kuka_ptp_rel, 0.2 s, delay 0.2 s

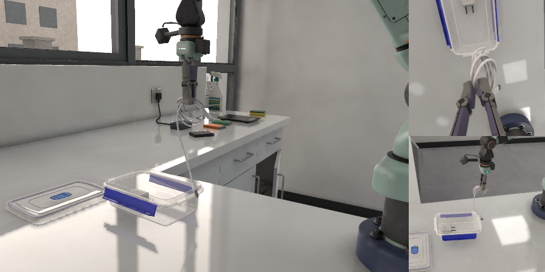R joints -19 26 -4 86 -5 68 12, 398 120 262, 0 0 -100, 15 -99 0, 6. Camera -31 643 326, 58 -78 -21, -80 -60 3

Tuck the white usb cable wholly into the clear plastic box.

PTP_REL {A1 0.39, A2 2.35, A3 0.21, A4 -4.10, A5 0.36, A6 1.74, A7 0.45}
GRIP(0.0)
